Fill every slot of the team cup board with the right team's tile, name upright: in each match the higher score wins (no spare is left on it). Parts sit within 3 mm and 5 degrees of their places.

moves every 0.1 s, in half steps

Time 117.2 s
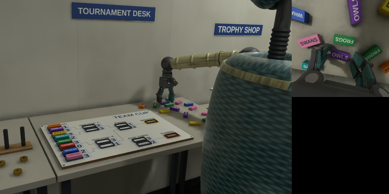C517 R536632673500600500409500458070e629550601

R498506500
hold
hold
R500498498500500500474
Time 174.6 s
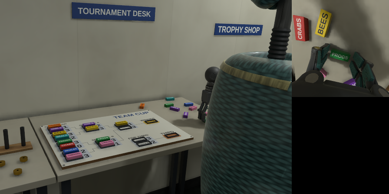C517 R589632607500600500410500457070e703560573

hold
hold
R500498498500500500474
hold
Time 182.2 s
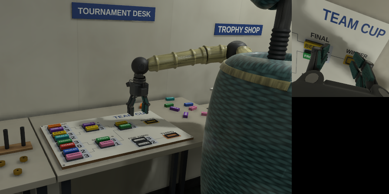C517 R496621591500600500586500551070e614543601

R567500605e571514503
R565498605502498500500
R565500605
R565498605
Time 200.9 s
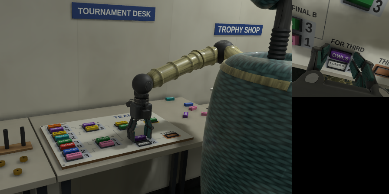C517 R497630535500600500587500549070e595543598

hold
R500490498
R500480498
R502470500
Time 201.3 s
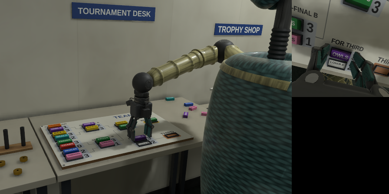C517 R497628535500600500587500549070e595542598

R504464507500502500500
R519468521500504500500
R536480536500508500500
R558490558500512500500e586504511
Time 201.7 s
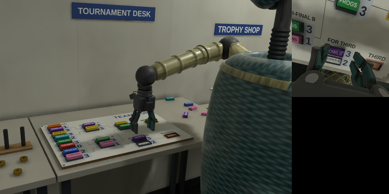C517 R502621539500600500589500546070e603538599

R576496577500516500500e614514512
R587500590500520500500e629512505
R590500593500520498500e630512499
R588498592500520498500e628516493
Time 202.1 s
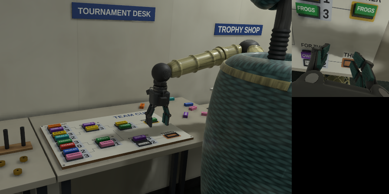C517 R520621557499600500594501534070e630541600

R588500592500522498500e629518487
R592500593500522498500e625520479
R590498593502520499500e617524476
R590500593502520499500
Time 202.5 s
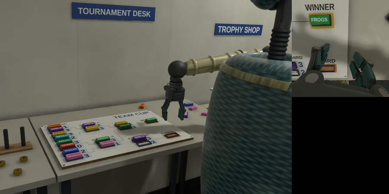C517 R540621577499600500598501519070e657546596

R590500593500520498500
R590500593500520498500
R590498594502520499500
R590498594502522499500
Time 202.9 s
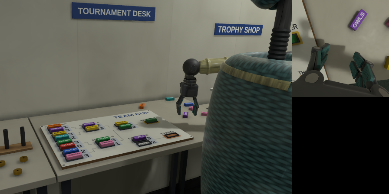C517 R560621597500600500600500504070e679551588

R588500594500522500500
R588502592500520500500
R588504592502520499500
R582508584502518499500
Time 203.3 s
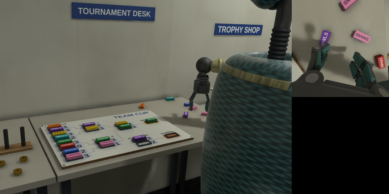C517 R579622617499600499599501488070e693556580

R572510576500516498500
R552512556502512499500
R533512535502508499500
R513510516
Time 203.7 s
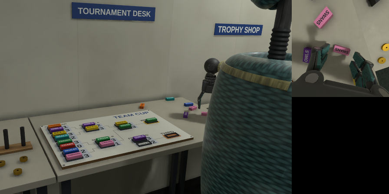C517 R592625630499600499598501479070e699558576

R503508505
R498504500
R498502500
hold
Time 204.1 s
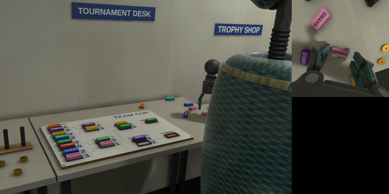C517 R592626631500600500598500478070e699559576

hold
hold
hold
hold
R499510498
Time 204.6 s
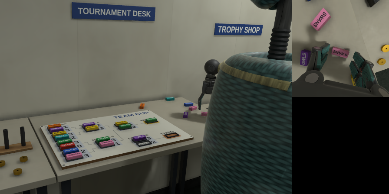C517 R592626631500600500598500478070e699559576

R499520498e500510502
R499524498
R500524498
R500516498
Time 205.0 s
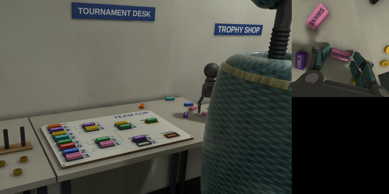C517 R592632630500600500598500478070e698560576

R500508498
R498502500
R498500500
hold
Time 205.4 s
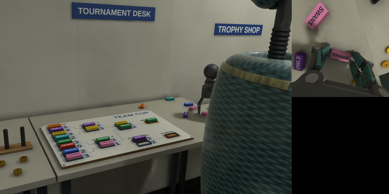C517 R592632630500600500598500478070e698560576

R500500498500502500474
hold
hold
hold
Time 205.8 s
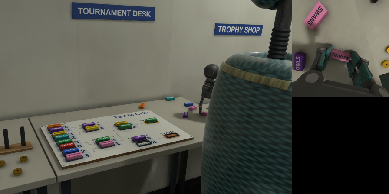C517 R592633630500600500597500477055e698560576

hold
hold
R498486500
R499474498
R496458493500502500500
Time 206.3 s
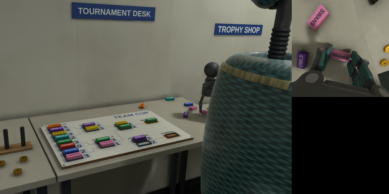C517 R592630630500600500597500477055e699560576

R489450487500508500500
R473448469500520498500
R455456448500532498500
R436470426500546500500
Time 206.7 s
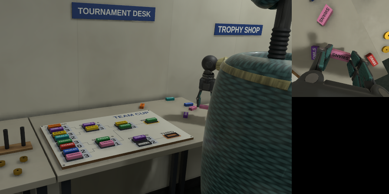C517 R585619622500600501591500459055e697557577

R423486411498558501500
R417498403498562501500
R415500401500564502500e442484533
R414500398500566502500
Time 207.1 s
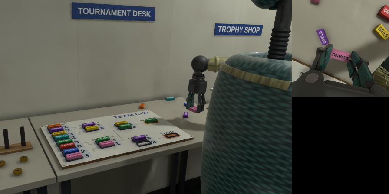C517 R567618601500600501563501422055e687553583

R414500398498566501500
R414500398498564501500
R414500398498564501500
R416500399498566501500e401474535
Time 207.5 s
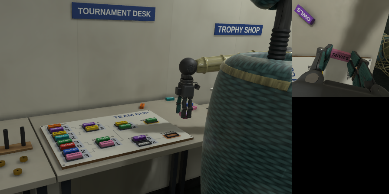C517 R549618580500600501518501402055e669546591

R414500398498566501500e395476534
R414502398500564502500e386472529
R414500398500564502500e379468523
R414500398498566501500e372470518
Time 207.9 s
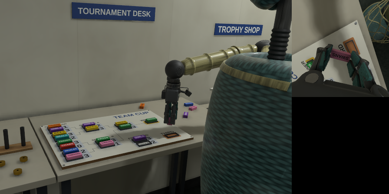C517 R533618561500600501476501403055e645540598

R414500398498566501500e367474512
R414504400498564501500e363478505
R415506401498564501500e359476494
R420510408500560502500e367478488
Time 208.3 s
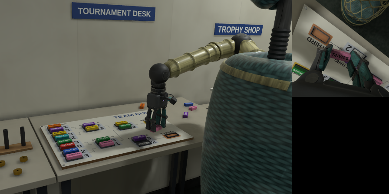C517 R513619537501600500429501430055e615534599

R430512419500552502500e384488486
R449514440498538501500e415498487
R468516463498524501500e447504491
R484514482500512502500e472506495
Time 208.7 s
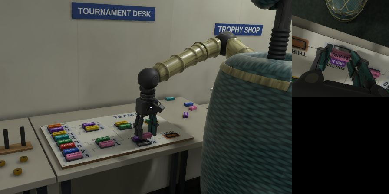C517 R503622526500600500414500449055e595532596

R492510492
R497506497
hold
R501500502
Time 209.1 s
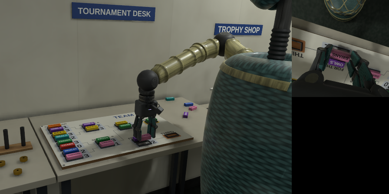C517 R502623525500600500413500450055e594533596

R502500500
hold
hold
hold
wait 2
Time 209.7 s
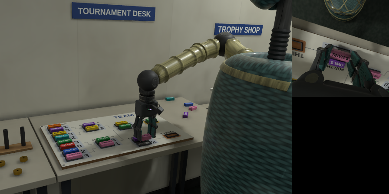C517 R502623526500600500413500450055e594533596

R498510501500502500500
R498522501
R500526502500502500500
R500522500
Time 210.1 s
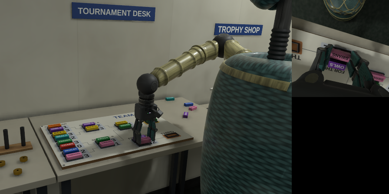C517 R502628526500600500413500451055e593535596

R500514500
R500508500
R500504500
hold
hold
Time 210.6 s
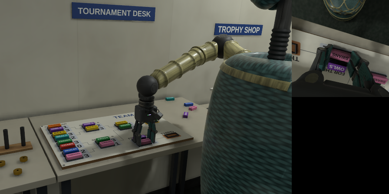C517 R502629526500600500413500451055e592536596

R500502500500500500515
hold
hold
hold
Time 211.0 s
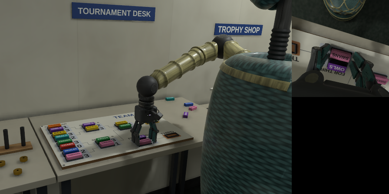C517 R502630526500600500413500451070e592536596

hold
hold
R500490498
R500480500
R500470502
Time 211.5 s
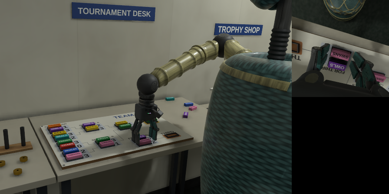C517 R502627526500600500413500451070e593535596

R504466507500498500500
R513470522500494500500e534490504
R525478541500490500500e557504512
R541490566500484500500
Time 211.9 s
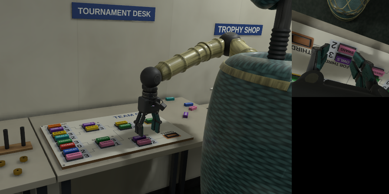C517 R506621533500600500416500446070e601533597

R553498585500480500500
R558498599500476500500
R561498604500474498500e612520505
R563500604502474499500e613526501
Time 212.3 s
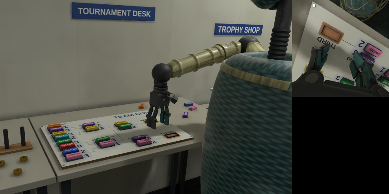C517 R519621554500600500427500432070e624536599

R563500604502474500500e609522494
R563498604502474499500e605518491
R563498604500474498500e592524488
R561500604500474498500
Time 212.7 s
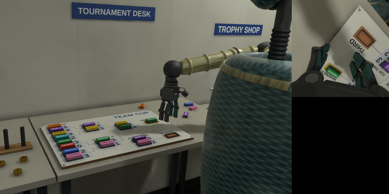C517 R533621577500600499442499419070e647542597

R563500604502474499500
R563500604502474500500
R561500604502476500500
R561502604502476499500e560522482
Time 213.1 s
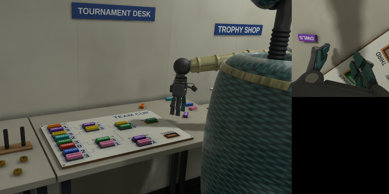C517 R547621600499600500458499409070e665546593

R561504604502474499500e549522483
R557508595502476499500e541518485
R550510582502480499500
R535512560502484499500
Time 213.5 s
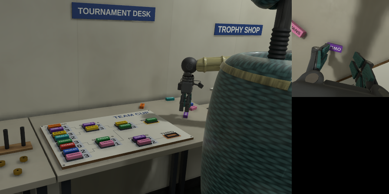C517 R559623617500600500473500404070e674550590

R521514538500490498500
R510512517
R501510504502498500500
R498504500
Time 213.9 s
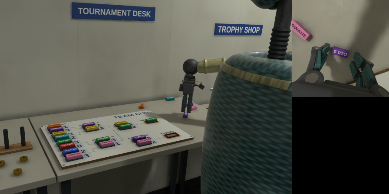C517 R562626623500600500478500403070e675551589

R498500500
hold
R499500498
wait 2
R499512498
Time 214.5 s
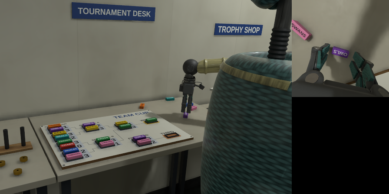C517 R562626623500600500478500402070e675551589

R499524498500502500500
R500526498
R500522500
R500518498
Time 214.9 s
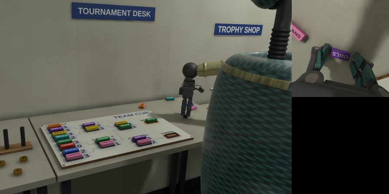C517 R562631623500600500477500403070e675552590

R499512498
hold
hold
R500498500500500500474
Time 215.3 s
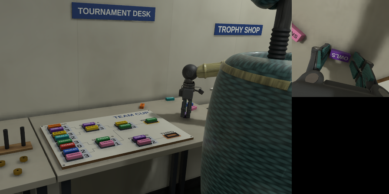C517 R561633623500600500477500403070e675552590

hold
hold
hold
hold
hold
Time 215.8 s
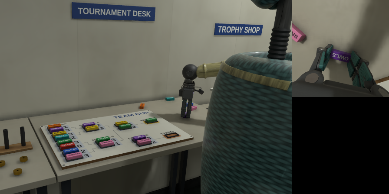C517 R562633623500600500477500403055e675552590

R500488498
R499474498
R498458493500502500500
R494450484500504500500
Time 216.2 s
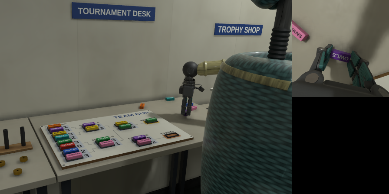C517 R561628622500600500476500403055e675551589

R486448464500512500500
R478454439500520498500e496490501
R466470413500526498500
R460486395498532500500
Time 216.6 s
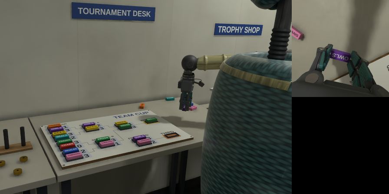C517 R557619610500600501463501407055e674548590

R458496387498536501500
R457500382498538501500
R458500380498538500500e452486517
R456500380498538500500
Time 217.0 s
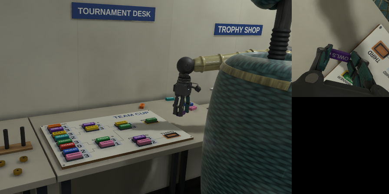C517 R549618588500600501442501419055e666545592

R455504382498538501500
R457506384498538501500
R461510391498534500500
R464514403498530500500e426488517
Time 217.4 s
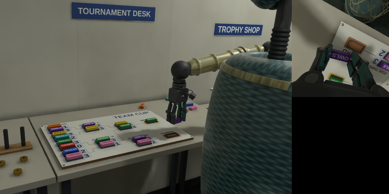C517 R539619561500600501420501440055e651539596

R474516430498522501500e444498511
R484516455498514501500e463502507
R491514477
R496512491500502500500
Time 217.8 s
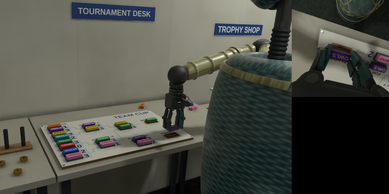C517 R535622550500600500413500450055e641539598

R498508500
R498502500
R500500500
hold
hold
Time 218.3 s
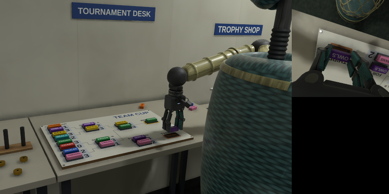C517 R535624550500600500413500450055e641539598

hold
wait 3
R498512500
R498524500500502500500
R500526500
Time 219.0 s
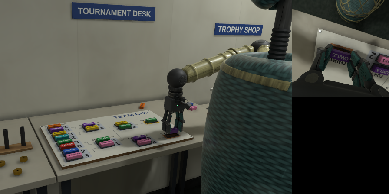C517 R534626550500600500413501451055e640541599

R500522500
R500516498
R499510498
hold
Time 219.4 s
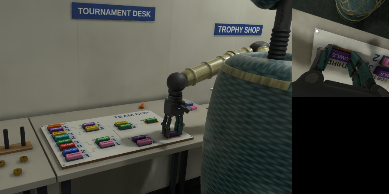C517 R535630550500600500413500451055e639542599

hold
R500502500
hold
R500500500
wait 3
R498500500500500500515
hold
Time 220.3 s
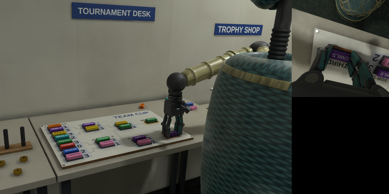C517 R535630550500600500413500451055e639542599

hold
hold
hold
hold
R500490498
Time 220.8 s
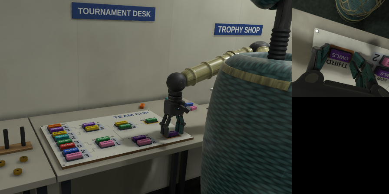C517 R534630550500600500413500451070e639542599

R500476498
R500456500
R500438500
R500424500
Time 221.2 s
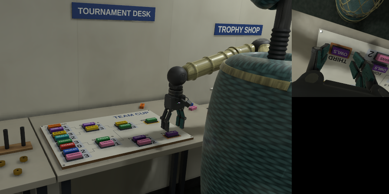C517 R534623550500600500413500451070e641537598

R498416500500500500540e515466489
R498412500500500500540e515468489
R500414498500500500536e513468489
R500420498e509466488
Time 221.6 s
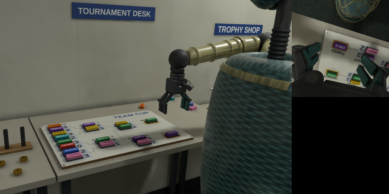C517 R535602550499600501413500451112e645530595

R498432500e506474491
R498450500
R500468500
R500484500
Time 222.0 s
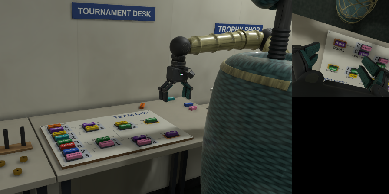C517 R534591550499600500413500451112e646525594

hold
hold
hold
hold
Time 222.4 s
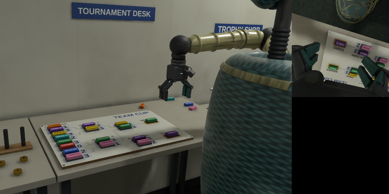C517 R534590550500600500413500451112e646525594

hold
hold
hold
hold
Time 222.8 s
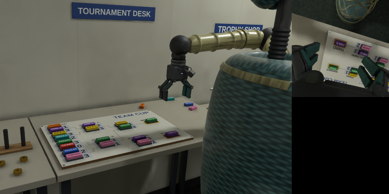C517 R534590550500600500413500451112e646525594

done
